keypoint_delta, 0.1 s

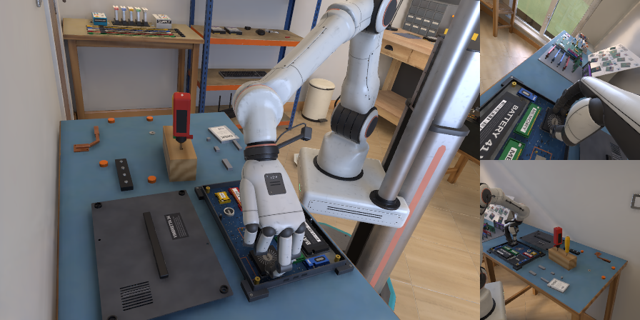R 129 502 476, 0 100 1, 32 1 -95, 32, tips 19 36 177, 34 87 178, 9 93 179, -14 60 80, -31 59 72. Base. Camera 1345, 7 52 85, 99 -13 0

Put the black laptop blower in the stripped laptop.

R502507498505501485494500513t505527493i498489496m499487495r500500500l501500501 B500500500
